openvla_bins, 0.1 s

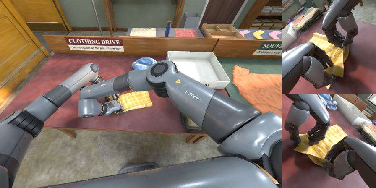R -162 105 681, -4 54 84, 79 -50 35, 0, tips 18 45 118, 25 60 122, 6 64 122, -14 66 121. L -198 34 733, -1 65 76, -99 -13 10, 21, tips 17 -29 123, 25 -66 124, 6 -69 123, -15 -69 121. Base. Head -8 53. Camera 621, 0 -60 -80

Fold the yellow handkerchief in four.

129 128 128 128 128 128 9 128 127 128 128 128 128 128 127 129 128 127 128 129 128 128 128 128 128 60 128 126 128 128 129 128 128 128 128 128 129 128 128 128 128 128 128
